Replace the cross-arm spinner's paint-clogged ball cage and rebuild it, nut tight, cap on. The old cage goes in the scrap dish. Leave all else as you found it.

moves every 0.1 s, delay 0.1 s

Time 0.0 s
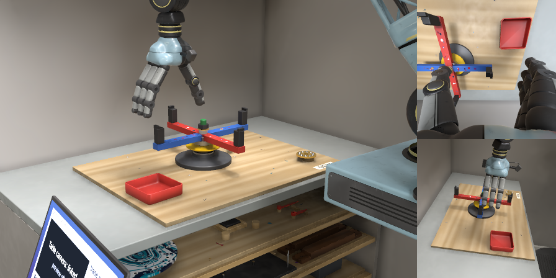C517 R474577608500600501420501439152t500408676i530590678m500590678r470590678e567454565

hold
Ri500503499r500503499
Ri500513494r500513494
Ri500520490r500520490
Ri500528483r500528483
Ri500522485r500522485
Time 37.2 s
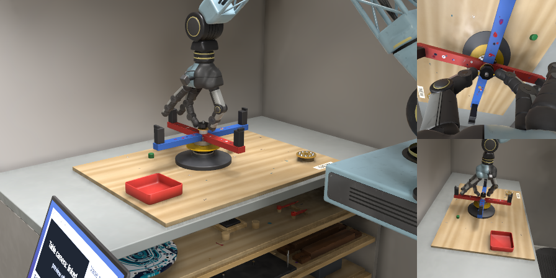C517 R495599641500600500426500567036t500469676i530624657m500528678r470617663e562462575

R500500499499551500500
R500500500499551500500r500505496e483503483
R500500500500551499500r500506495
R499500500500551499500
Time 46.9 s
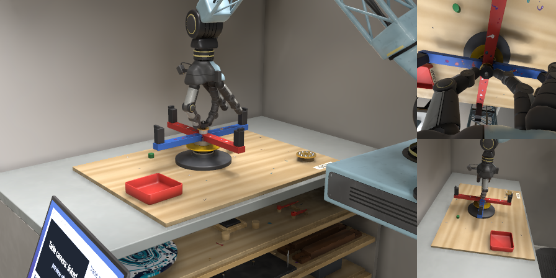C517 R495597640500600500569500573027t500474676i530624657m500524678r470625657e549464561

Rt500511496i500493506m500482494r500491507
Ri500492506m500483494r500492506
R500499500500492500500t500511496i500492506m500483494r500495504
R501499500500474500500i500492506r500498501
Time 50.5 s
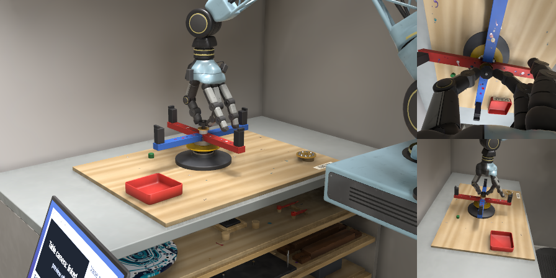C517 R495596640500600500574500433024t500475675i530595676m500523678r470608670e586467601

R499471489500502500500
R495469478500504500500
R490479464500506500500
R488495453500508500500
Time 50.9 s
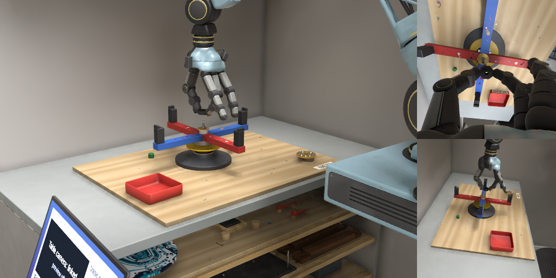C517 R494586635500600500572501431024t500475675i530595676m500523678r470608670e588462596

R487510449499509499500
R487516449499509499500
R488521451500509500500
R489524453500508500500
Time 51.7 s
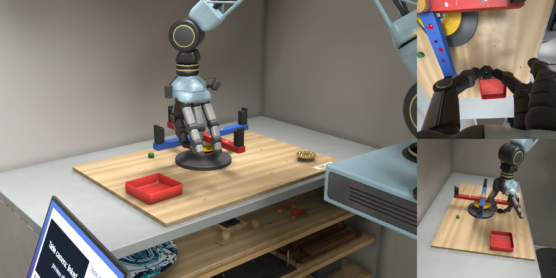C517 R485603599500600500555500417024t500475675i530595676m500523678r470608670e575459584

R498546489
R499540495
R500528499500500501500
R500518499t500508498m500487496
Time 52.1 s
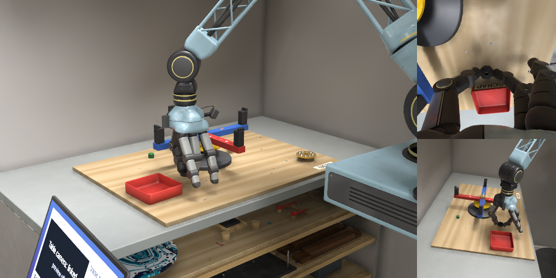C517 R484620594501600500553500415024t500475675i530595676m500523678r470608670e565467587

R500509500t500503499m500495499
R501504500t500499500m500501500
R500500500
Rt500499500
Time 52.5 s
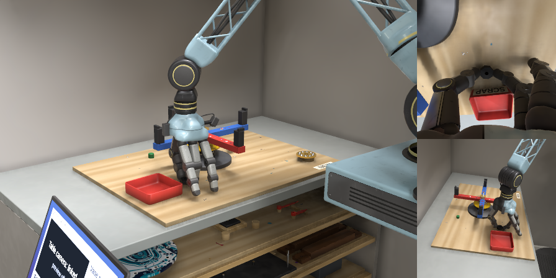C517 R484624594500600500553500415027t500474675i530595676m500524678r470608670e562469588

Rt500499500m500501500
Rt500497500m500502500
Rt500496500m500503500
Rt500497500i500504498r500502499
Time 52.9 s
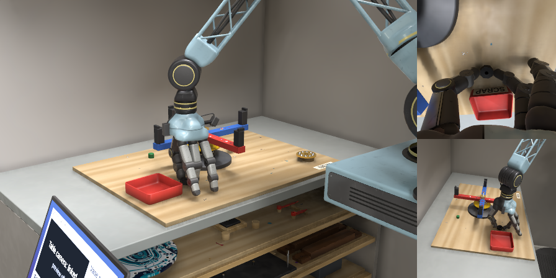C517 R484624594500600500553500415030t500472676i530595676m500526678r470608670e562469588

Ri500515492r500508494
R500494501t500497500i500520489m500503500r500507495
R501485502500501500500i500519488r500512490e506492494
R503474510500505500500t500497500i500515489m500503500
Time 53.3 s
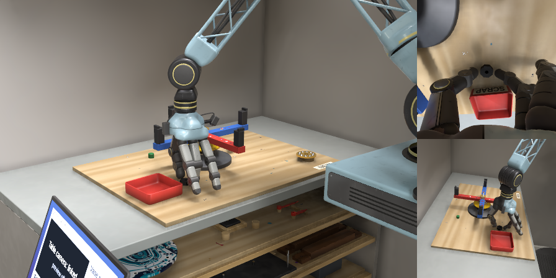C517 R484622594500600500553500415036t500469676i530611668m500529678r470612667e563469588

R506466522500511500500t500494500i500510492m500505500r500509493
R509463535500517500500t500491500m500508500r500508493
R510463541499519500500t500489500i500503497m500510500
R510464542499520500500t500491500i500502498m500509500
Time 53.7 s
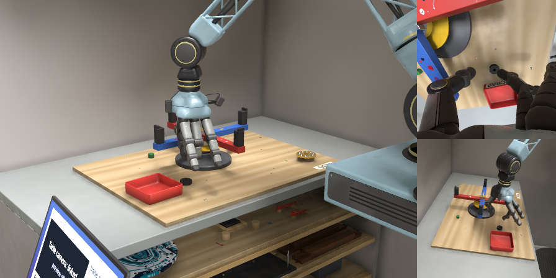C517 R486609604499600500538501407050t500462676i530623658m500535678r470619662e570463585

R510465542500520500500r500503497
R511465542500521499500
R511465542500520499500r500506494
R510470542500520500500
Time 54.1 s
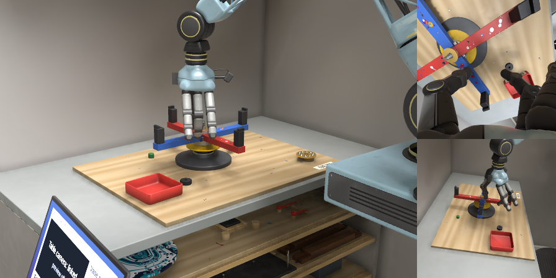C517 R490595621500600499510499401063t500456676i530624657m500542678r470617663e577459585

R510477542500520500500
R509496537500518499500
R507521531500515499500
R505535520501510500500
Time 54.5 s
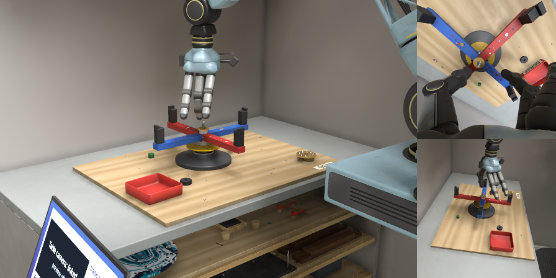C517 R494589637500600499484499401064t500455676i530624657m500543678r470619662e580459587

R503533509
R501521502
hold
hold
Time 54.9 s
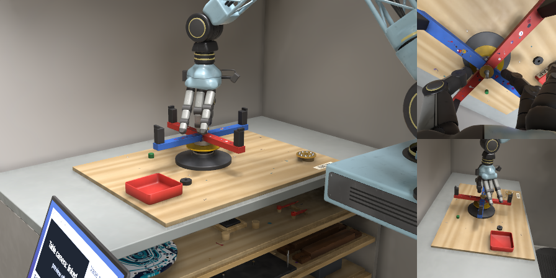C517 R495600641500600500478500403064t500455676i530624657m500543678r470619662e577464592

hold
hold
hold
hold
hold
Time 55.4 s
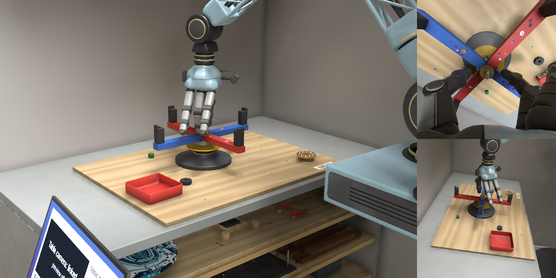C517 R495600640500600500478500402064t500455676i530624657m500543678r470619662e577464592

R499511499
R498520499t500502500m500498500
R499525500t500505500m500495500
R499519500m500495500
R501510500t500505500m500495500
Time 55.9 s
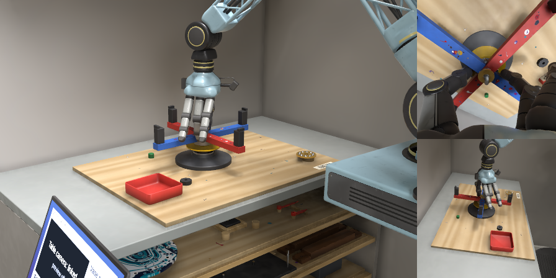C517 R494606640500600500478500402061t500457676i530624657m500541678r470619662e574467594

R500504500500500500500t500505500m500495500
Rt500501500m500499500
Rt500510498i500497503m500483496r500504497
Rt500520494i500494505m500467489r500501500
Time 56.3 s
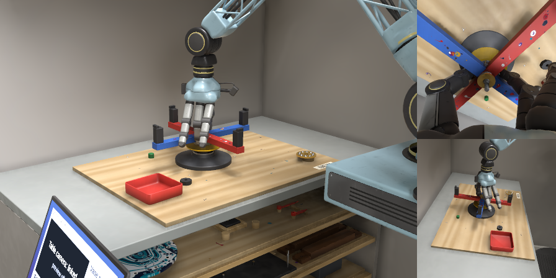C517 R494609640500600500478500402053t500461676i530624657m500537679r470619662e573468595

Rt500529491i500493506m500456482r500496503
Ri500492506m500458483r500492507
Rt500530491i500492506m500457483r500492506
Rt500529491i500492506r500494504
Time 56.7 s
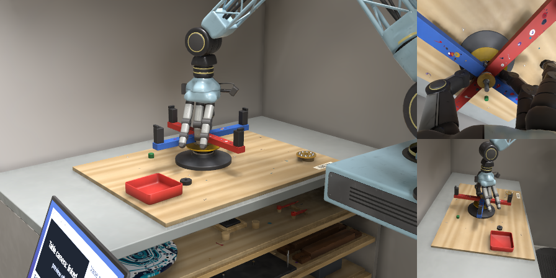C517 R494609640500600500478500402049t500463675i530618663m500534678r470615665e573468595

R500496500i500492505r500495503
R500490500i500492505m500457482r500494504
R500481500i500492505r500494504
R500473499i500492505r500495503
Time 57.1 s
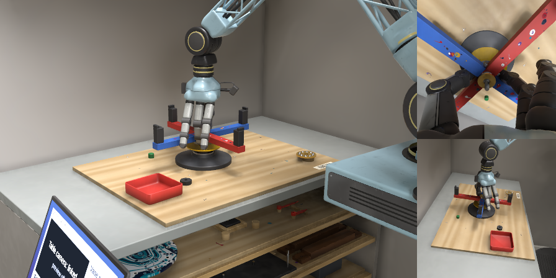C517 R494608640500600500478500402048t500463675i530608670m500535678r470608670e574468595

R500465499i500492504r500498501
R500461500
R501460499500499500500i500496502r500498501
R502462496500498500500i500496502
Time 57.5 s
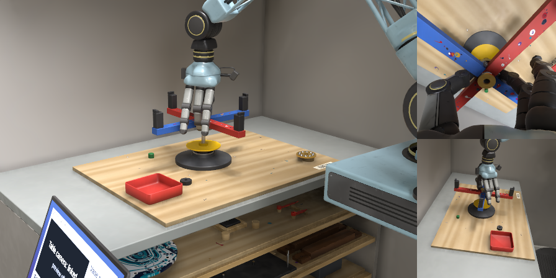C517 R494596640500600500478500402048t500463675i530598675m500535678r470604673e578463591

R506472488500495500500
R511487476500492499500
R515504468500489499500
R517516463499487500500
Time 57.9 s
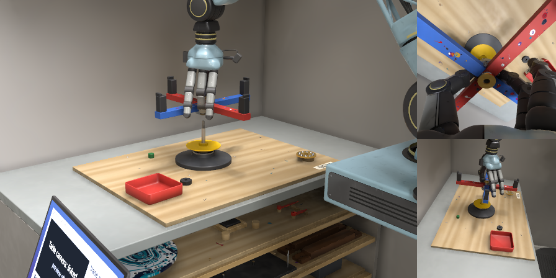C517 R497585636500600500484500401048t500463675i530595676m500535678r470602674e583457585

R518522463499486500500
R518524464499487500500e503493490
R516525465500487500500e501495490
R516526465500488500500
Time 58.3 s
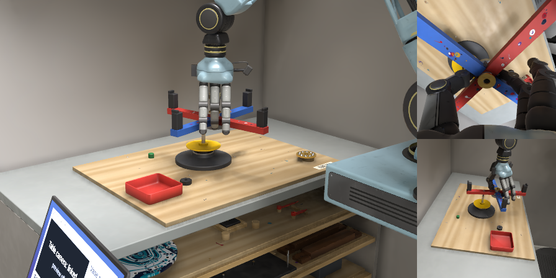C517 R504593621500600500503500400048t500463675i530595677m500535678r470602674e586453581

R517527466500488500500
R516528468500488500500
R514530470500489500500
R512533474499491499500
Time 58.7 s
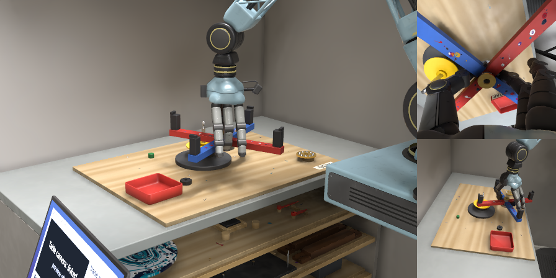C517 R510605608500600500520500402048t500463675i530594677m500535678r470602674e586452578

R509533482499494499500
R506531490
R502524496500499500500
R501517500
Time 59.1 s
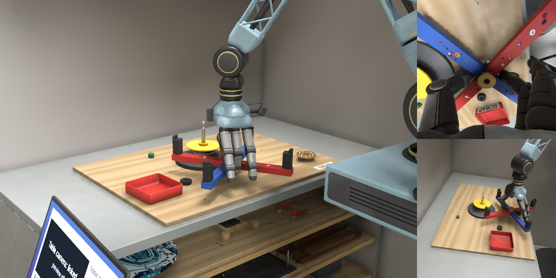C517 R514618600500600500529500404048t500463675i530594677m500535678r470602674e580456582

R500510500t500515496m500477493
R500505500t500499500m500499500
Rm500501500
hold
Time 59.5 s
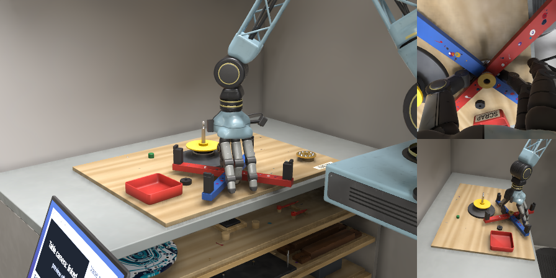C517 R514624599501600500529499404050t500463675i530594677m500536678r470602674e577459584

R500500501t500500499
Rt500499500m500500499
Rt500495500i500502499m500504500r500501499
Rt500492500i500516491m500506500r500512492
Rt500494500i500520488m500506500r500515490
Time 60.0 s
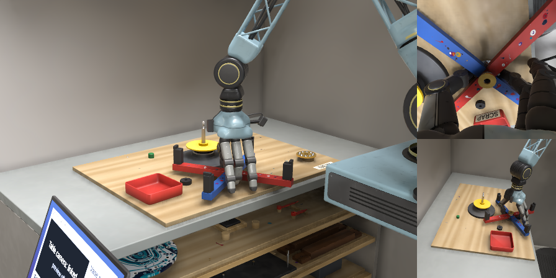C517 R514623600500600500529500404057t500459675i530595676m500540678r470602673e577459584

R500498500t500498500i500520488m500502500r500516489
R500491500t500498501i500514490m500502500r500513490
R500481500i500510492r500509493
R499467504500505501500i500506495
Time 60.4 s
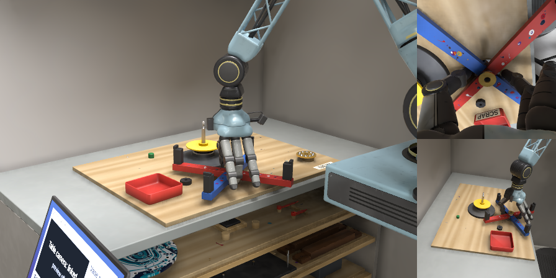C517 R514621600500600500529500404066t500454676i530619662m500544678r470620661e578458583

R495458510500511501500t500498500i500505496m500502500r500503498
R490458522500524500500t500495500i500505496m500505500
R485466531499535499500t500492500i500504496m500508500
R481478538499542499500r500501499
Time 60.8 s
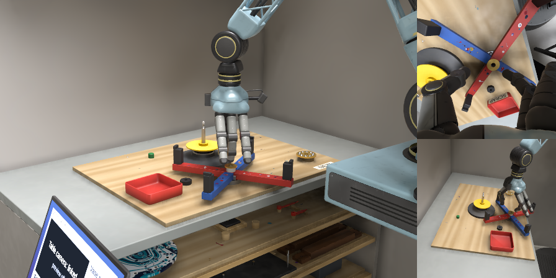C517 R511606605500600500507500400072t500451676i530622659m500547678r470624658e585452578

R481488539500543500500i500503497
R481494539500543500500i500504496
R481496539500542500500
R482496540500542500500r500502498
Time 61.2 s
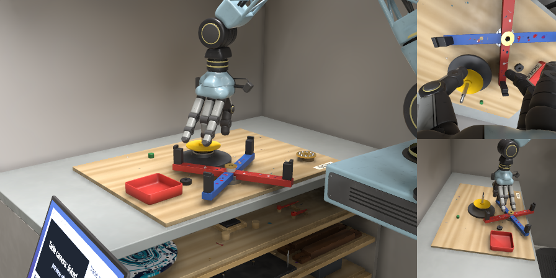C517 R504601621500600499449499414083t500446676i530622660m500552678r470623658e580454579

R482496539501542500500
R483497535501540500500
R485500531501534499500
R491507521501523500500
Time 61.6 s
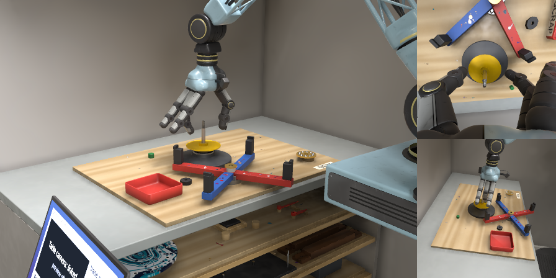C517 R496600636500600499411500455083t500446676i530622660m500552678r470623659e572460582

R495512511500512500500
R499510504
R500504501501501500500
hold
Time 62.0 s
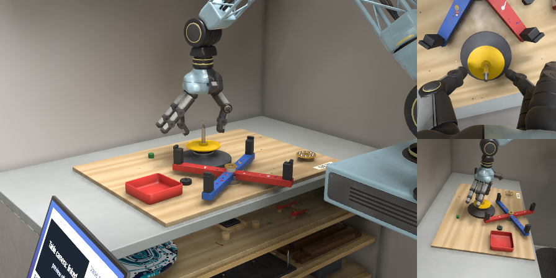C517 R494603640500600499405500470083t500446676i530622660m500552678r470623659e567464584

hold
hold
hold
hold
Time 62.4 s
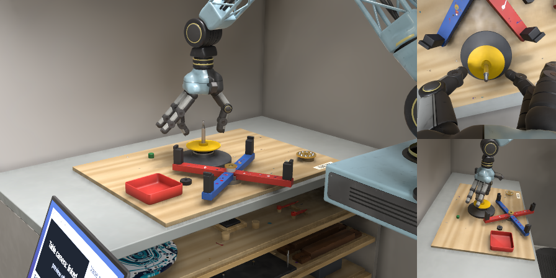C517 R494603640500600500405500470083t500446676i530622660m500552678r470623659e567464584

R501510500
R501520501e492508505
R501524501e490510506
R500518500t500502500i500503497m500498500r500502498e493507505
R500510499t500505500m500495500e496504504
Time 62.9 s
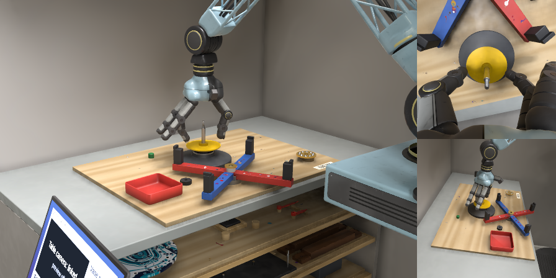C517 R494609640500600500405500470083t500446676i530622660m500552678r470623659e565466585

R500504500e498502502
Rt500505500m500495500e500501500
Rt500505500m500495500
Rt500505500m500495500
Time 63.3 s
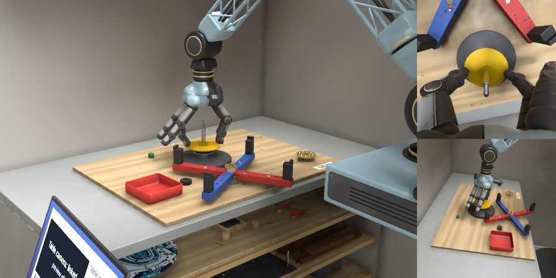C517 R494612640500600500405500470076t500449676i530621661m500549678r470622660e564467586

Rt500505500m500495500
Rt500505500m500500501
R501501500t500505500
Rt500505500
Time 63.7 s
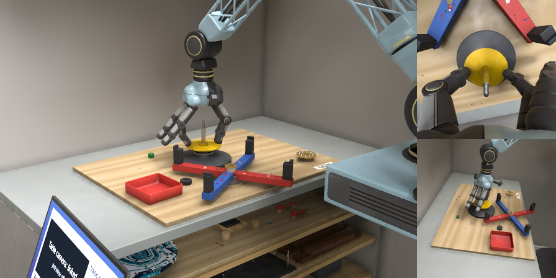C517 R494612640500600500405500470069t500454676i530621661m500547678r470622660e564467586

Rt500505500
Rt500505500
Rt500501500
Rt500506499i500503498m500490499r500501499
Rt500512497i500499501m500481496r500498502
Rt500517496i500495504m500473494r500494505
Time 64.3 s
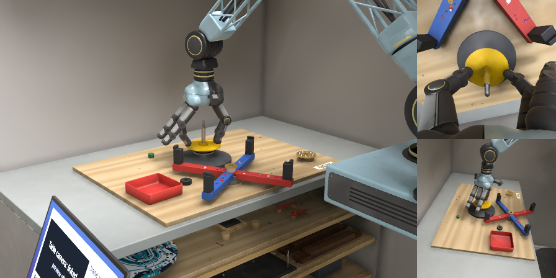C517 R495612640500600500405500470067t500457676i530621660m500548679r470622660e564467586

R500496500i500492506r500492506
R500486500i500492506r500492506
R499474500i500492506r500494504
R500465500i500492505r500498501
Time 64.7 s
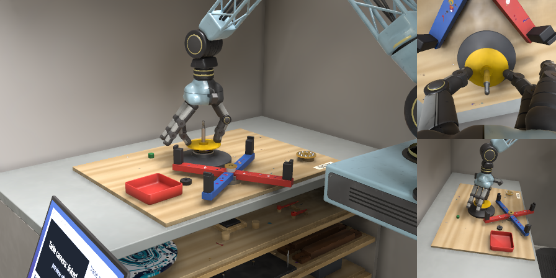C517 R495610640500600500405500470067t500457676i530614665m500547678r470611668e565466586

R500461500499500500500i500492505
R500460500
R501459504i500493504r500504498
R502457511
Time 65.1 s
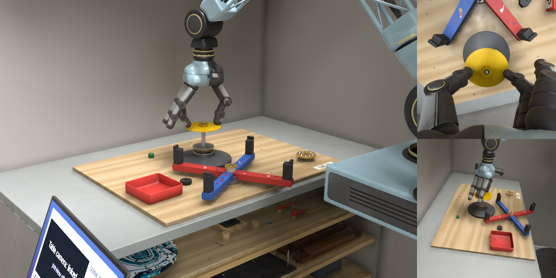C517 R495595640500600500405500470067t500457676i530606671m500547678r470604673e570461581

R505470524
R508496538500500500500i500497501
R510524546r500499500
R510538547i500497501
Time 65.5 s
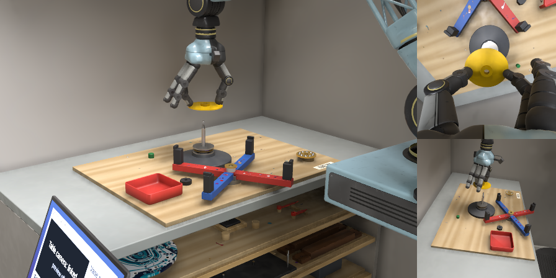C517 R496584649500600500405500470067t500457676i530600674m500547678r470608670e573460582

R509541543i500496502r500497501
R509541542r500495503
R508542542r500494503
R509542543r500494503
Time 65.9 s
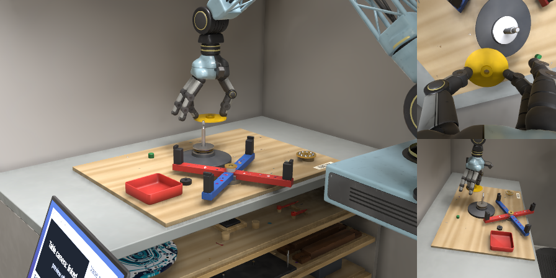C517 R500599666500600499405500470067t500457676i530596676m500547678r470604672e570471596

R508542537
R506541528r500496502e491529523
R503536516
R501527507
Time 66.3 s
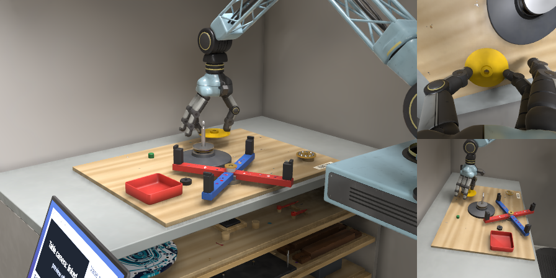C517 R503616681500600499405500470067t500457676i530595677m500547678r470598675e567485608

R500516501t500515497i500503498m500476496r500501499
R500507500t500505499i500514492m500487498r500513493
Rt500494500i500517491m500499500r500521487
R500500500t500490500i500522487m500503500r500521486
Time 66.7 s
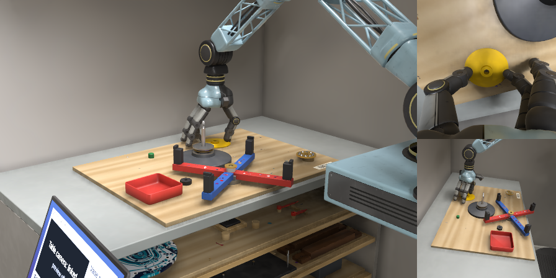C517 R503624683500600500405500470067t500457676i530599674m500547678r470599674e565489611

Rt500489500i500517488m500505500r500515489
Rt500490500i500512490m500505500r500510492
Ri500507494m500502500r500506495
Rt500499500
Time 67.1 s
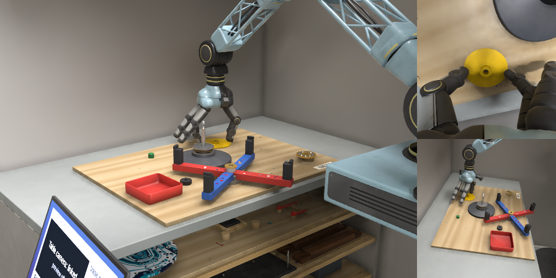C517 R503624683500600500405500470080t500447676i530622659m500550678r470622660e565489611

Rt500501500i500504496
R500498499t500499500i500503497m500503500
R500490498i500503497
R499481495t500502500i500502498m500498500
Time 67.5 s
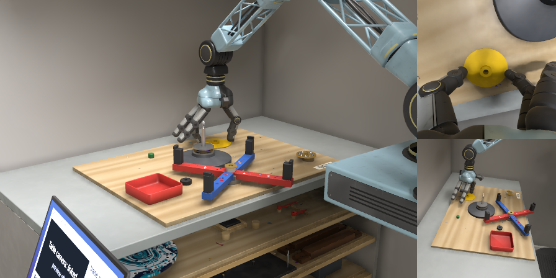C517 R503623683500600500405500470083t500445676i530622659m500552678r470624657e565489611

R496474480t500505500m500493500
R492473464t500509500m500490500
R490475451t500511500i500503497m500489500
R490477449t500512500m500488500
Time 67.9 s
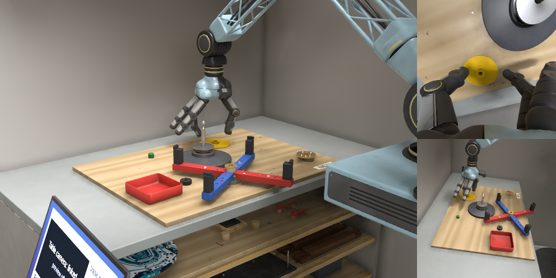C517 R501613673500600500405500470071t500450676i530621660m500545678r470624657e566481605

R490478448t500511500m500495500
R489478448t500505500m500495500
R489479448t500501500m500499500
R491483453t500504499i500503497m500492498r500499501
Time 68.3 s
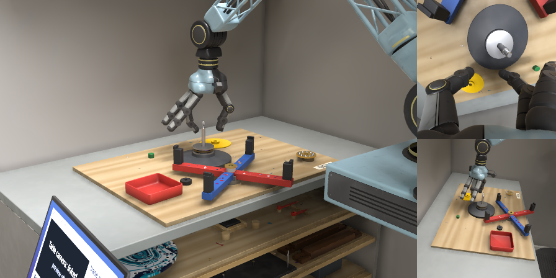C517 R497605653499600501405500470053t500461676i530621661m500537678r470624657e567469592

R494494466t500502500i500504496m500498500r500500499
R496505481t500505499i500504497m500494499r500499501
R498509493t500501500i500503497m500502501r500501499
Ri500505496
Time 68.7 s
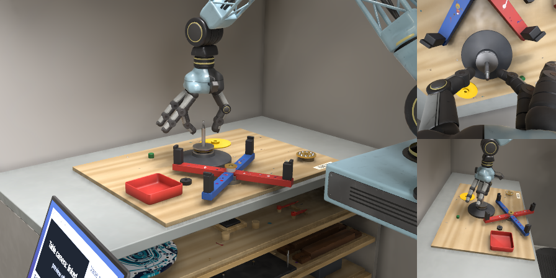C517 R495603641500600500405500470045t500463676i530622660m500532678r470624657e567463584

hold
Ri500502498m500501500
hold
hold
hold
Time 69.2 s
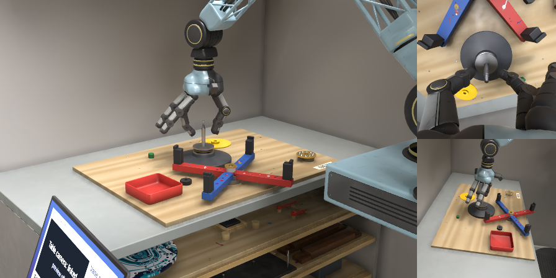C517 R495604640500600500405500470047t500464676i530625657m500534678r470625657e567464584

R500510500
R500519500
R500523500
R500518500t500502500m500498500
R501511500t500505500m500495500
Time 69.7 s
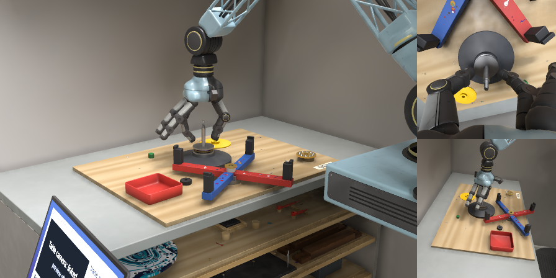C517 R494610640500600500405500470047t500464676i530625657m500534678r470625657e565466586

Rm500495500
Rt500505500m500495500
Rt500505500m500495500
Rt500505500m500499500
